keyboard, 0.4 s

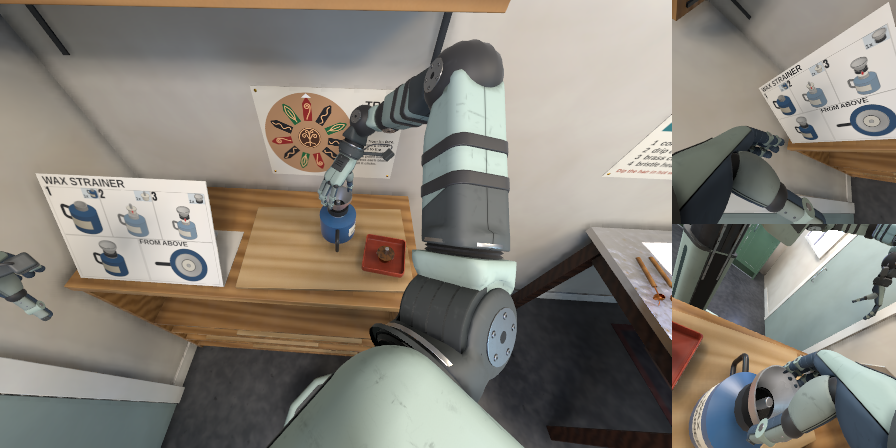R 10 487 468, 0 100 -1, -68 -1 -73, 71, tips 13 -2 105, 18 81 106, 3 81 105, -11 78 102. L -458 361 148, 0 100 0, 69 0 -72, 81, tips 13 10 103, 18 -89 104, 3 -89 105, -11 -90 102. Base. Head -44 52. Camera 660, 0 79 61, 100 0 0

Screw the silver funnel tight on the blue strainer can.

R> a5 f1 s2 e49 x15
